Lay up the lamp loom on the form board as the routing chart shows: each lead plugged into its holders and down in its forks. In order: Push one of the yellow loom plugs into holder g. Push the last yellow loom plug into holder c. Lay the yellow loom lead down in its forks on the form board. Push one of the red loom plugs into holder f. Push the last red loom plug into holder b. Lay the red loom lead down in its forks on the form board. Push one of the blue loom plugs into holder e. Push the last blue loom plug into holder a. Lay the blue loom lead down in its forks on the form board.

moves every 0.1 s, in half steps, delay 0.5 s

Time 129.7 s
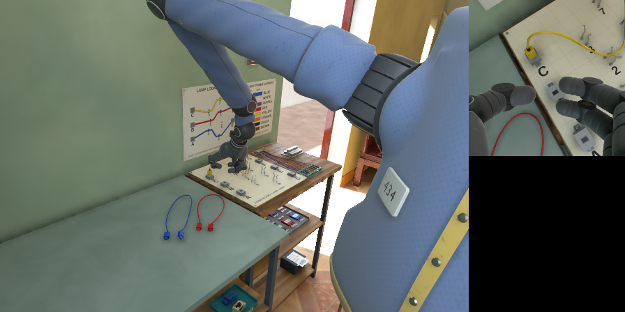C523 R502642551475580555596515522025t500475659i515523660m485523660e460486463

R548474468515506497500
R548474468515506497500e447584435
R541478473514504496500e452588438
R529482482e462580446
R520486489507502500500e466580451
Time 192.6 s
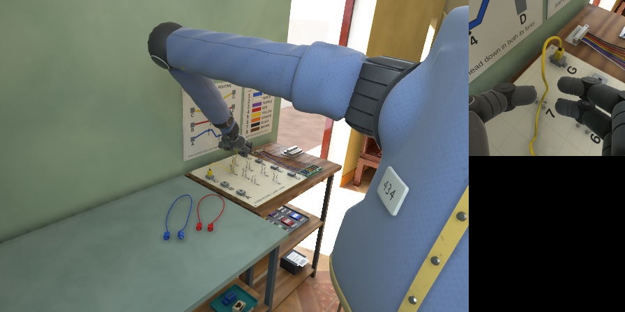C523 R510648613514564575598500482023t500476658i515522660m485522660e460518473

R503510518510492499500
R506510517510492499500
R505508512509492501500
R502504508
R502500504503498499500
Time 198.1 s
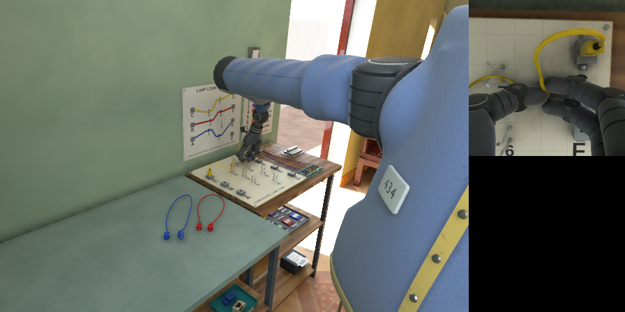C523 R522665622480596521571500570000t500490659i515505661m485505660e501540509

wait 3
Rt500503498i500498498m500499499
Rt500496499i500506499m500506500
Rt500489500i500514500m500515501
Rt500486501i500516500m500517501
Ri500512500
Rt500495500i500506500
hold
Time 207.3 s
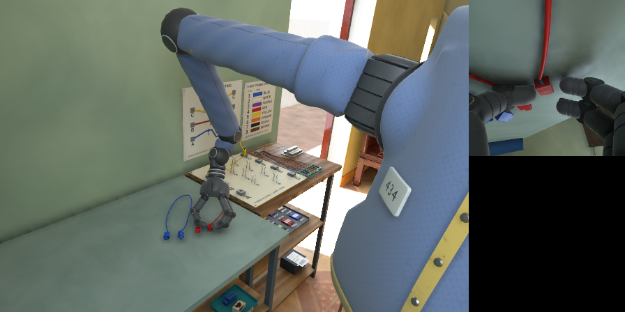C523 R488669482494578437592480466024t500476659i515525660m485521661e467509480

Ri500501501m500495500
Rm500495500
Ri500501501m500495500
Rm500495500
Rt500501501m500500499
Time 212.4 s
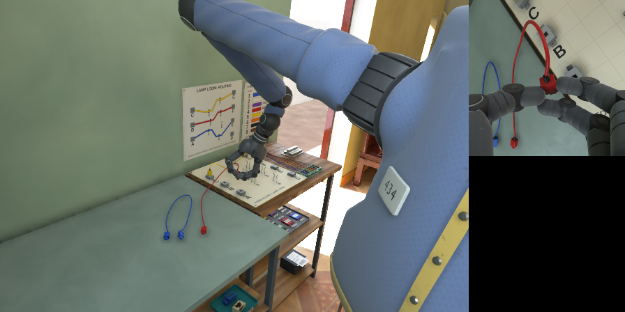C523 R511646541458590511591540512000t500486658i515520660m485499658e479494489

R536510599528496504500
R534510598526496503500
R533510595524498502500
R532512592520500502500
R533514588516500500500
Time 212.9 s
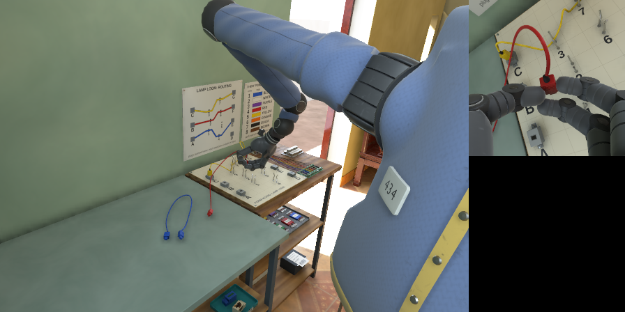C523 R521646571450578537585538536000t500486658i515520660m485499658e497503505

R529516581513500501500
R527518578509500501500
R526520572
R524522567
R519516552502502501500
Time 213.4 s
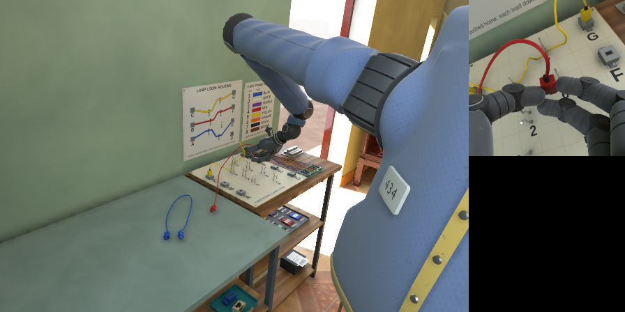C523 R530650598447569549583531546000t500486658i515520660m485499658e511512514

R515510534
R507502516
Rt500504498i500494498m500499500
R501496498t500502499i500496499m500501501
R501498498
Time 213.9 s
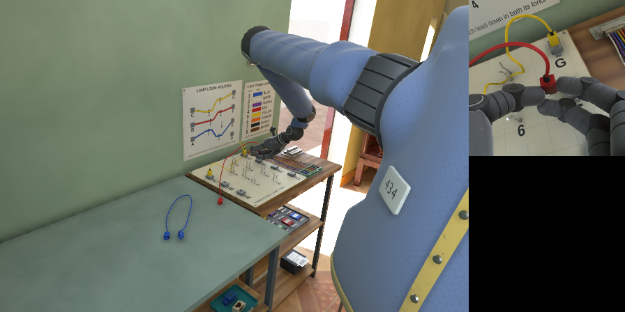C523 R536655616446566552583529548001t500486658i515520660m485499658e523519520

hold
Ri500496498
R502496497
hold
hold
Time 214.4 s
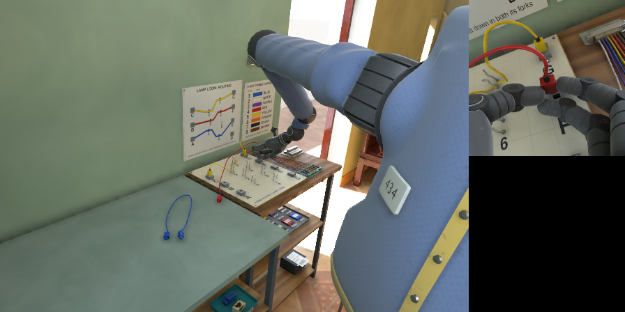C523 R538657621447566553583529547001t500486658i515520661m485500659e527521521

hold
R505502496506496501500
R507506495510494503500
R512506495511494504500t500503498m500500499
R507506495509494505500
R506502494505496503500
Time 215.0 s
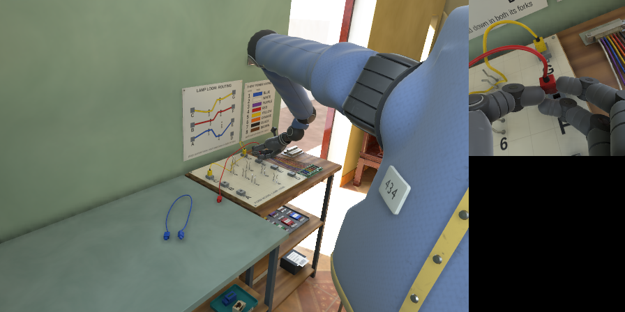C523 R538657621447566553583529547001t500486658i515520661m485500659e527520521

hold
R501496498
hold
hold
hold
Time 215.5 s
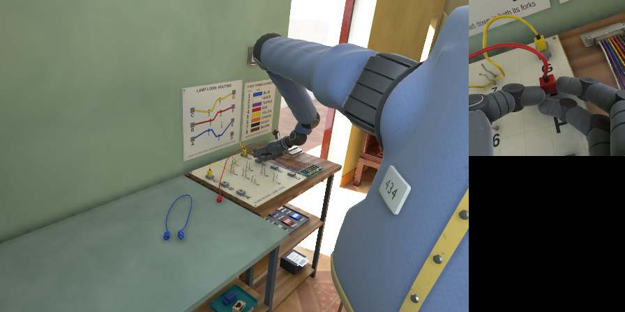C523 R539659621443561555580527553001t500486658i515520661m485500659e532523523

R504500498
R503502499
R501502498
R501502498
R502502497
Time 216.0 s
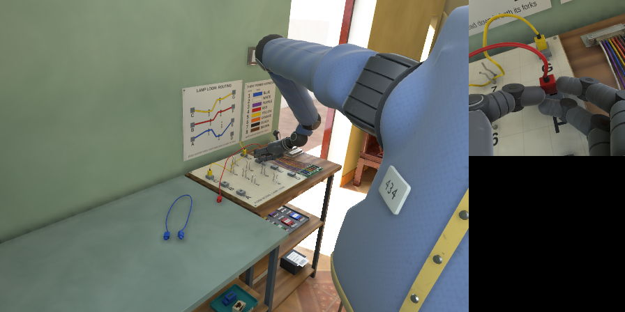C523 R539659621442560555580527554001t500486658i515520661m485500659e533524524

R502500497
hold
R501498498
hold
hold
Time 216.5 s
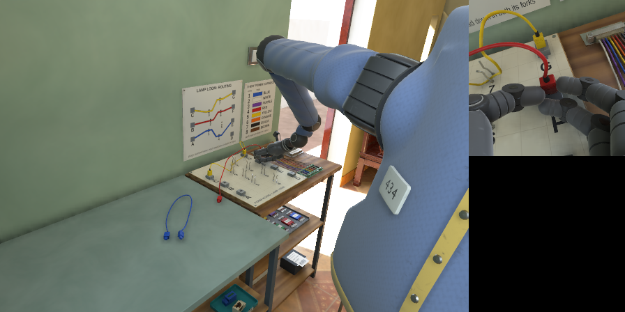C523 R539660621442560555580527554002t500486658i515520660m485500659e535524524

R501496498493502489500m500499500
R501496498485506478500
R497496498481506473500t500502499i500497499m500500501
R498496499477506471500e447482479
R499496502478508469500
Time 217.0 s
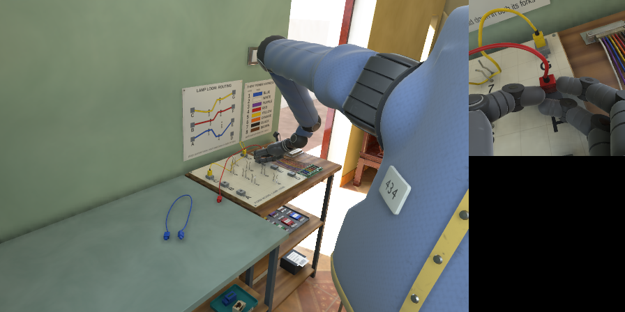C523 R539661621442560555580527554001t500486658i515520660m485500658e535524524

R499496502478508469500
R499496502478506469500t500502499i500498500
R499496502478506469500m500501500
R498496503481506473500t500502499i500499500
R499496502485506478500
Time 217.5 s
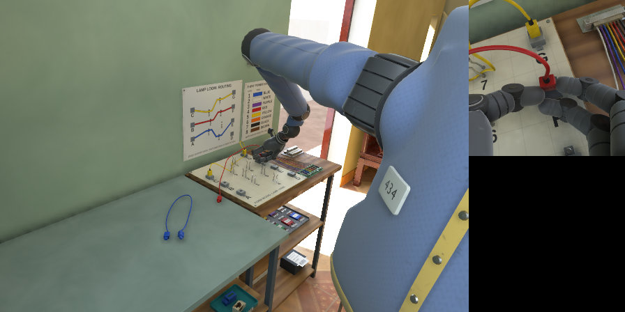C523 R539661621458578547587518547002t500486658i515519660m485500659e522520520

R499498502492504486500
R500498500t500502499
hold
hold
hold
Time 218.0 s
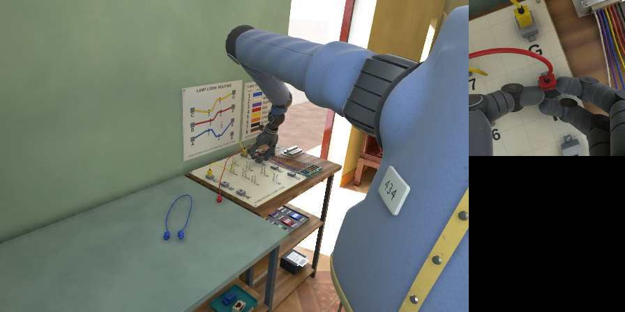C523 R539661621482593533592503540002t500485658i515519660m485501659e509518514

R501492498
R501488498498500499500
R502486497492500493500
R507486492486500488500
R514492487479500484500e524516514
R519500483475500479500e531522518
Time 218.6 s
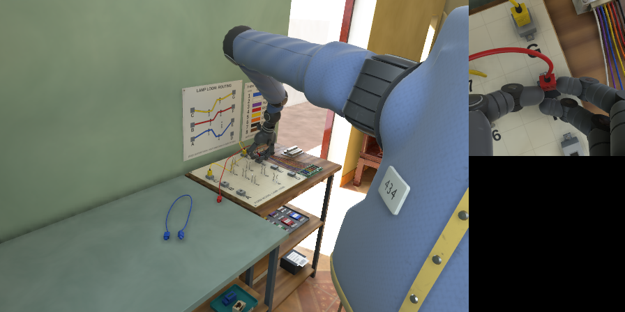C523 R539661622487594531592500538003t500485658i515519660m485501659e507518513

R520506481473500475500e541528521
R517510482471500474500e543538525
R514508483472500477500
R515504486473500478500t500502499
R510504490478500483500
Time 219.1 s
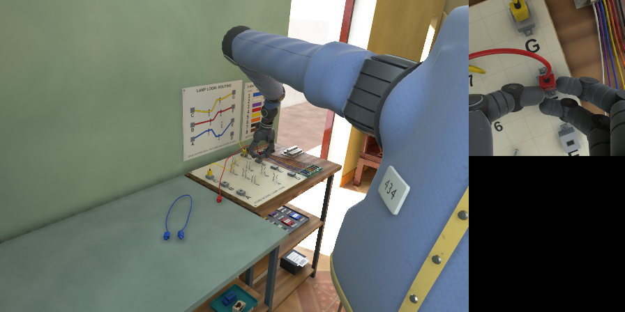C523 R540659620494597522592497538002t500485658i515519660m485501659e507518513

R505500496485500487500
hold
hold
hold
hold
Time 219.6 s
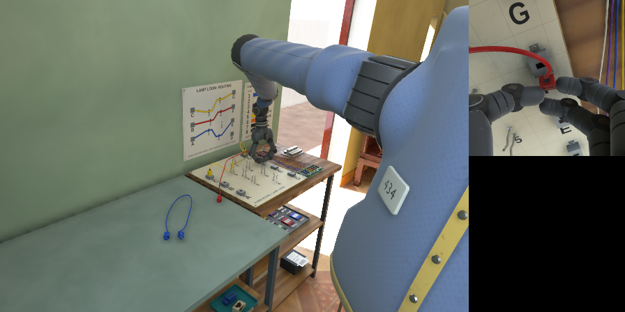C523 R545662616516599497591487540002t500486658i515519660m485501659e515525517

R502502492
R502504492
R500504493
R499504497
R498504499
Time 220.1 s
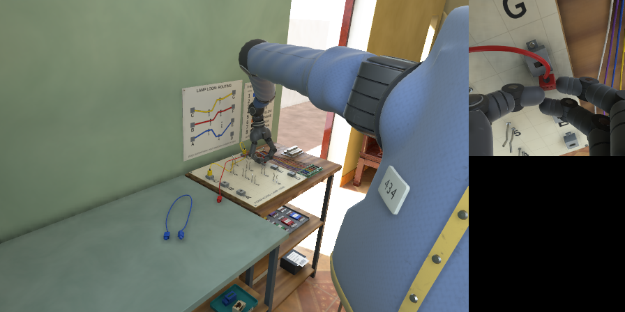C523 R545662616522597490590484541002t500486658i515519660m485501659e520528519

R498504499
R497504498
R497504498
Ri500497499
hold
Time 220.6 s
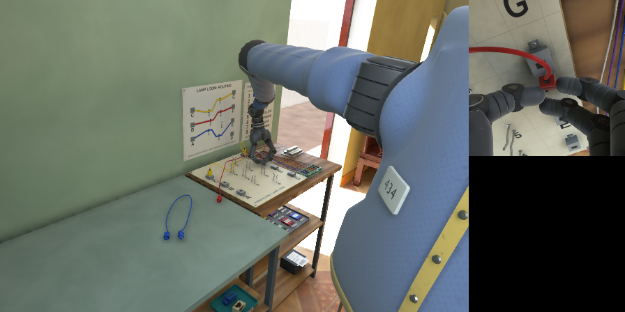C523 R545664615522597490590484541002t500486658i515520660m485501659e521529520

hold
R504494493t500505497i500494498m500497498
R505492491t500508495i500491496m500494496
R503486490507500508500t500506496i500493497m500496497
R502478492516500521500
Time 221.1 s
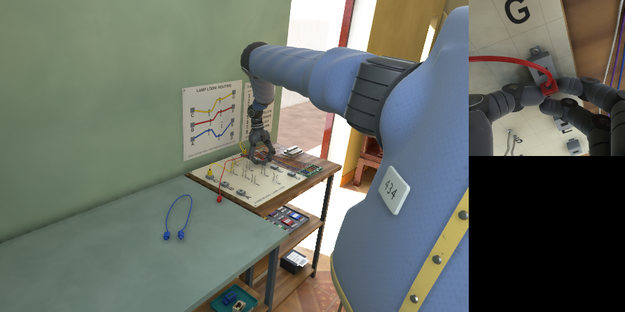C523 R544665616522597490590484541002t500486658i515520661m485501659e522530520

R499472497522500526500m500498499
R494472503524500530500
R489480507525498533500
R492486509525498533500t500506496i500492497
R492492509526500531500t500508496i500491497m500496498
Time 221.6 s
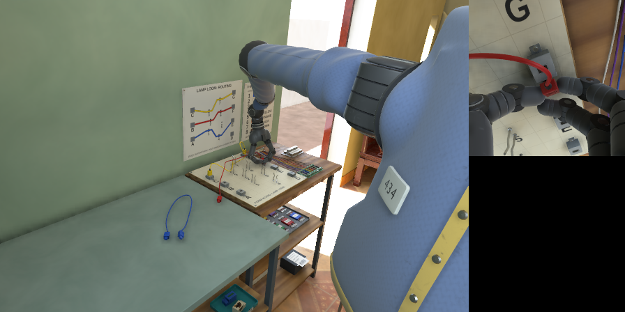C523 R544664616517598494591487540001t500486658i515520660m485499658e517525518

R493496508526500531500t500509495i500490496m500495497
R494498506523500532500t500511493i500488495m500494496
R495500504523500532500t500512492i500487494m500493495
R496502502523500529500t500513491i500486493m500492495
R499502502520500525500m500493495
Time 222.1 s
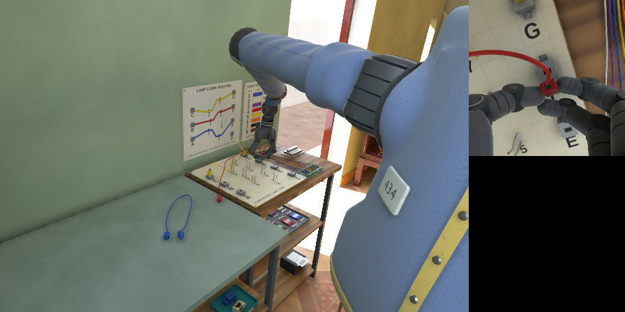C523 R541659618492599514592502540000t500487657i515520660m485499658e512519516

R500502500516500521500t500513492
R501502498512500516500
R502502497506500510500t500512493i500486494m500494496
Rt500508495i500489495m500497498
Rt500505497i500492497m500499500
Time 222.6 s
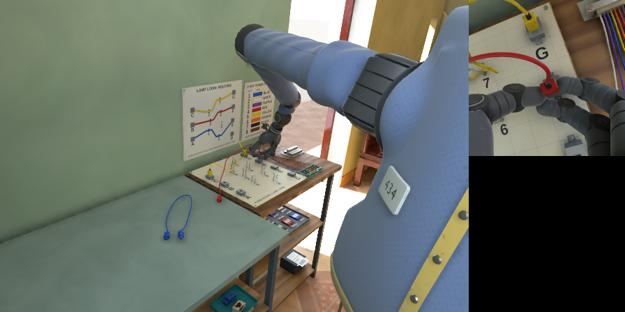C523 R538659621465586536589518542000t500487657i515520661m485497657e519517518

hold
Rm500499499
hold
R503496499502504504500t500505497i500493497m500499499
R500498500505512507500t500503498i500494498m500500499
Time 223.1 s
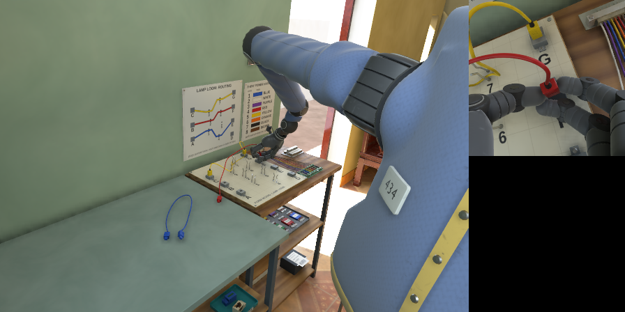C523 R538660621457580542587524544000t500487658i515520661m485498658e523518520

R500500500504514509500i500495498m500501500
R498498499503508506500t500502499
R503500499i500496498
R502504497t500502499
Rm500501501
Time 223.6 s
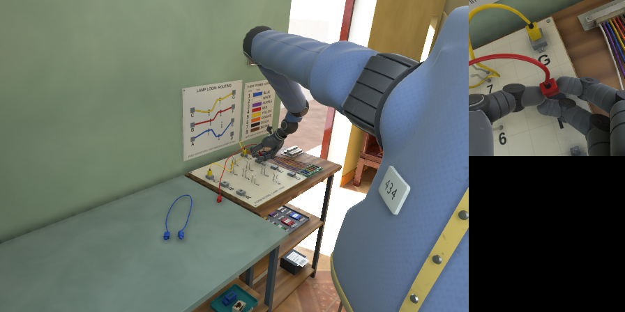C523 R538660621456578545588526541000t500487658i515520661m485499658e523517520

Rt500501499
R501498498t500502499m500501501
hold
Rt500503498i500495498m500500501
R503498499494500494500t500504498
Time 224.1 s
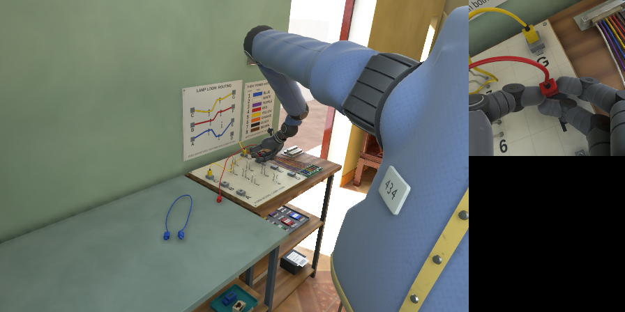C523 R537661622456576547588527538001t500486658i515520661m485500658e524517520

R501498498486500485500
R501496498480498479500m500500501
R502496497478496478500t500503498
R504496498477498475500t500502499i500496499m500501500
R504496498477498475500t500501499i500497499
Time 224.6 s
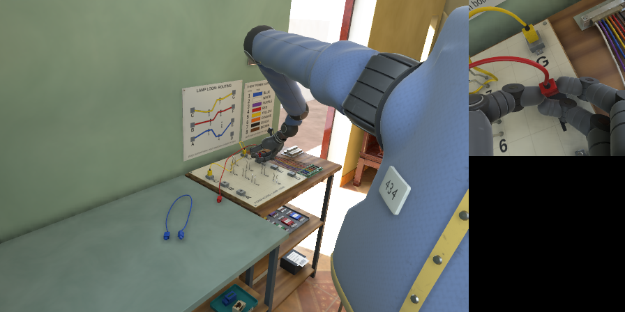C523 R538661622457578546589527538001t500486658i515520660m485499658e523517520

R502494497476498477500
R502496497476496477500
R501496498477496475500
R501496498477498475500
R502494497482498483500
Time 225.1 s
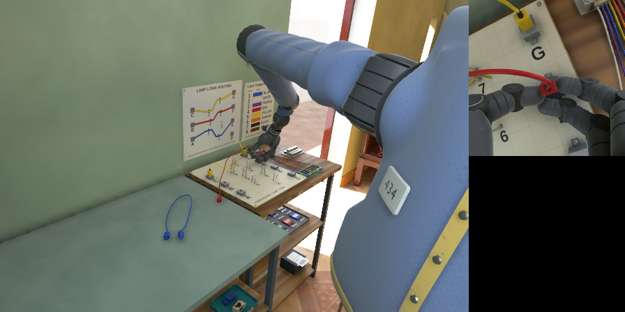C523 R538661621474592528592515535001t500486658i515520661m485500659e517517518

R504496498491498492500
hold
hold
R500496496
Rt500504499i500496499m500499500
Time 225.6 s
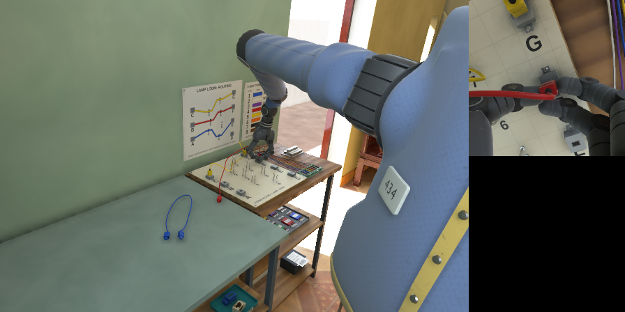C523 R539661621493599508593504535002t500486658i515519660m485500659e519521518

Rt500506497i500494498m500498499
R502498497t500507496i500493497m500497498
R505500496
R505502496
R505504496t500507496m500497498
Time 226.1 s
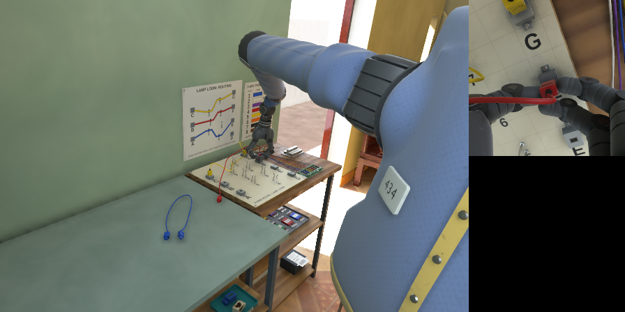C523 R539661621494600507593503536002t500485658i515519660m485500659e519522519

R502506497t500508495i500492497m500496498
R502508497t500510494i500491496m500495497
R504510498t500511493i500490496m500494496
R504510498t500513493i500489496m500494496
R501508498t500513492i500487495m500493495
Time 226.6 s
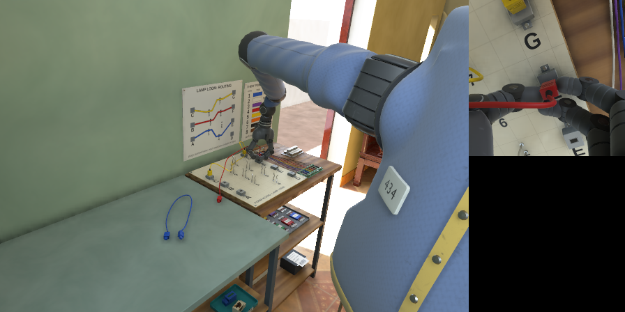C523 R539662620494600507593504536000t500486658i515519660m485499658e520522519

R500508496t500512494
R502508497
hold
hold
R500510496
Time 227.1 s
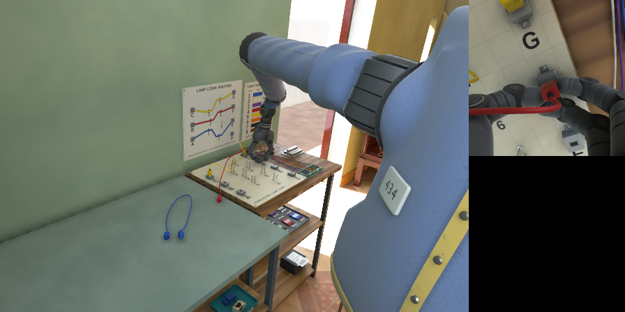C523 R539663621494600507593503536000t500488656i515519659m485498657e520523519

R500512496
R500514496
R502514497
R502516497
hold
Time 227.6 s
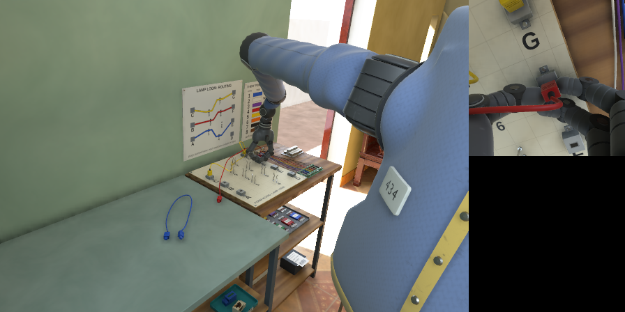C523 R539664621494600507593503536000t500488655i515519659m485498656e521523519

hold
R502518497500500500500e520510509
R502520497501500498500
R500522496501500498500
R500524496501500498500
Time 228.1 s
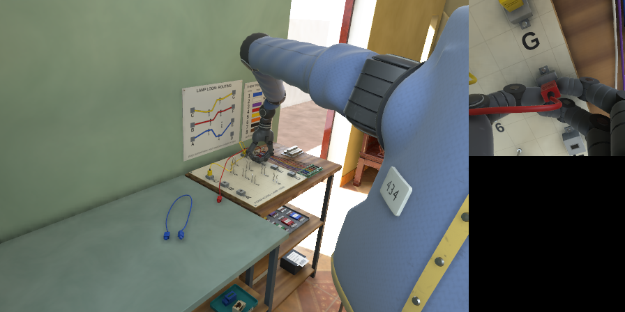C523 R539664621494600508593503536000t500488655i515519658m485497656e521524519

hold
R502526497500502500500
hold
hold
R502516497495500504500
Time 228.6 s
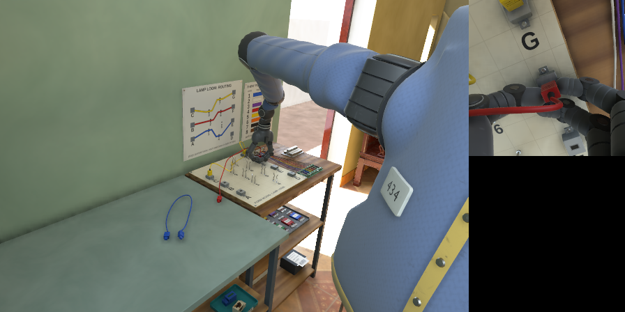C523 R539664621496599510593500536000t500488655i515519657m485497655e519523519

R502510497492500507500
R502504497
R502498497
R500496496498500503500
R500494496
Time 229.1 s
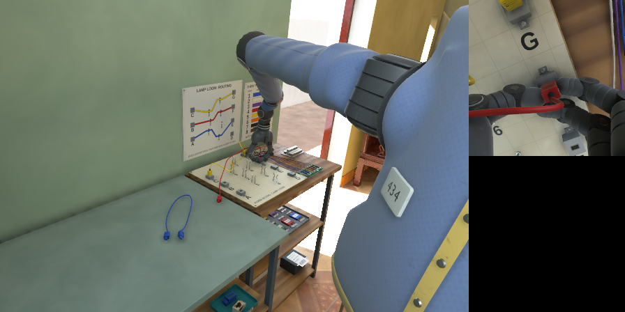C523 R539665621497599510593499535000t500488654i515519657m485497655e519523518

hold
hold
Rt500511494i500487495m500494497
R502496497t500507496i500490496m500497498
Rt500504498i500493498m500499500
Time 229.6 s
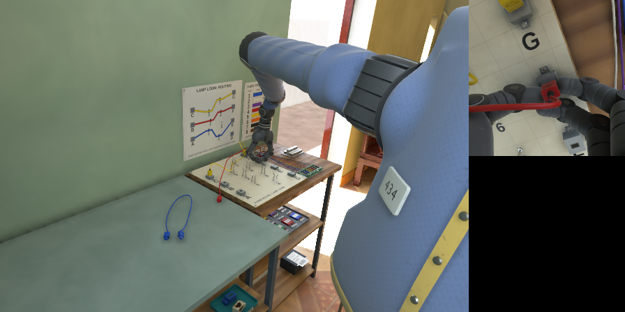C523 R539664621494600507594503535000t500488656i515519659m485497657e520522519

Rt500501500i500496499m500502502
R502494497t500501500i500497499m500503502
R502492497t500501500
R500490496t500501500
R500488496t500501499
R500488496
hold
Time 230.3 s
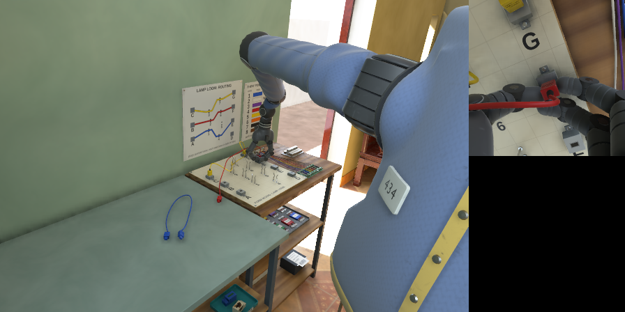C523 R539663621494600507594503535000t500487658i515519660m485499659e520522519

R500490496
Rt500503497
hold
hold
Rt500504498i500495498m500499499
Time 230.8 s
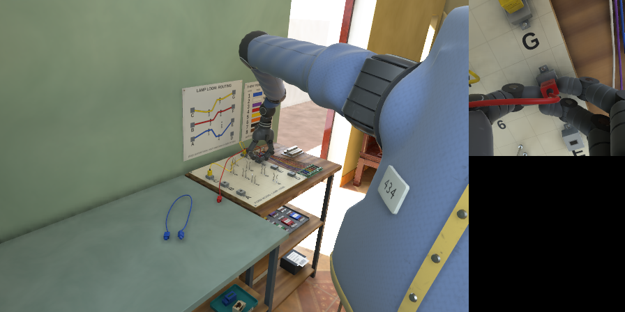C523 R539663621494600507594503535002t500485659i515520661m485501659e520521519

Rt500507495i500492496m500496497
Rt500507496m500496498
R502496497
hold
hold
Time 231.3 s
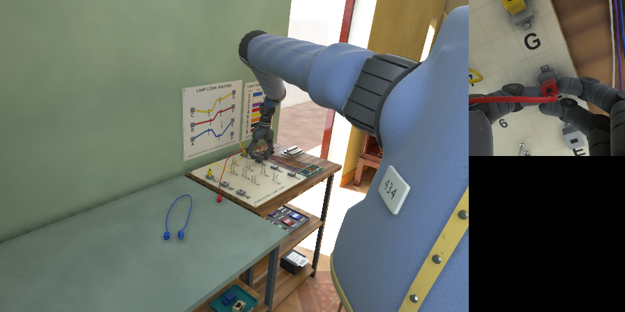C523 R539662621494600507594503535002t500486658i515520661m485501659e520521519

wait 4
R502498497
R502500497
R502502497
R502506497t500507496i500491496m500498498
R502508497t500509495i500490496m500496498
R502510497t500510494i500489495m500495497
R501510498t500512493i500487494m500494496
R501510498t500513493i500486494m500494496
R503510499t500514492i500487495m500493495
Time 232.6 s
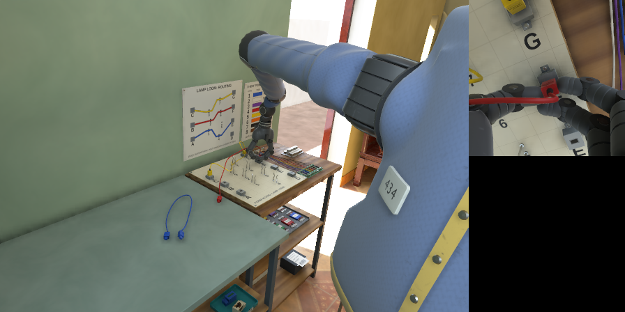C523 R539662621494600507594503535001t500486658i515520660m485499658e520521519

hold
hold
R504508498
hold
hold
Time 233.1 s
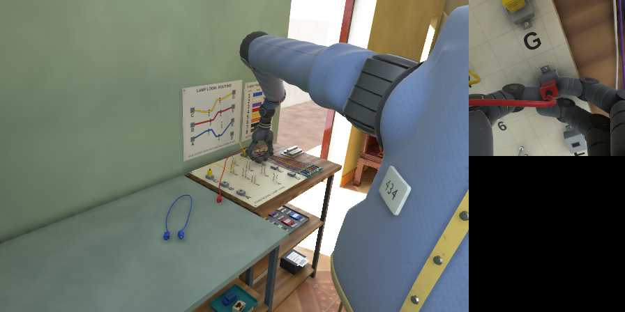C523 R539664620494600507593503535000t500487657i515519658m485497657e521522519

R503500499t500507496i500493498m500497498
R501492498t500500501i500499500m500499500
R501492498t500499500i500501500m500501500
R502492497t500497500i500502500m500503500
R510490487504500505500t500496499i500503499m500504499
R518484476510500510500t500492500i500508500m500511500
R529474461514498515500t500492501i500510501m500517502
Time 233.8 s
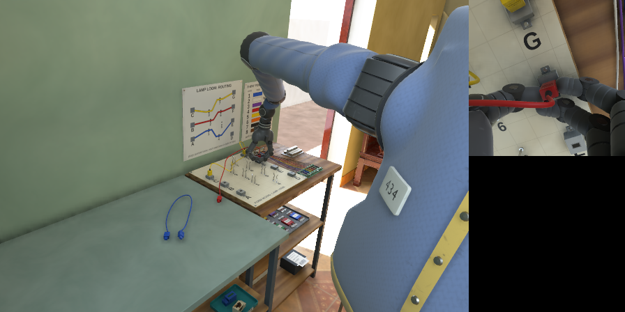C523 R539664621494600507594503535000t500486658i515519659m485498657e521522519

R533462450517500519500i500506502m500518503
R525446440512504519500i500500501m500514502
R512436435507508516500i500496501m500509501
R491432431498514512500i500494500
R473434427489522512500
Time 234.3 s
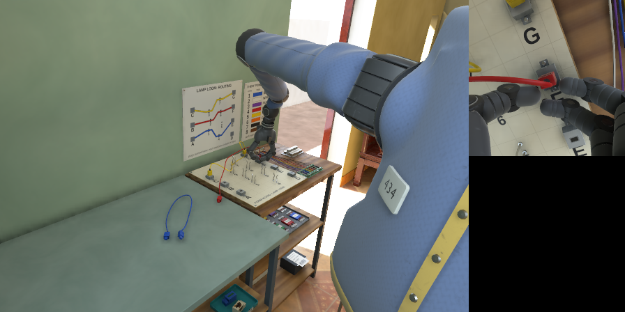C523 R542660617487598514593507536017t500478658i515527659m485508658e515518517

R458446421478530510500e476452477
R447462415469536510500
R441478411466540508500
R435490408463544504500
R435496405462544499500
